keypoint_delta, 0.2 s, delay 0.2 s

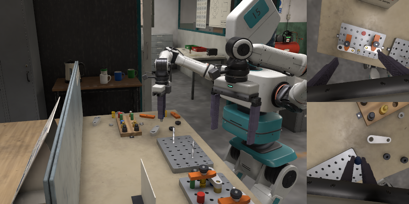R 39 485 1309, 0 100 0, 38 0 92, 21. L 241 350 792, 0 100 0, -59 0 81, 128. Base. Camera 1476, 0 30 95, 100 0 0

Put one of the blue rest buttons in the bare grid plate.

R573476407509499517494499480 L500500500500499500500499500 B500500500
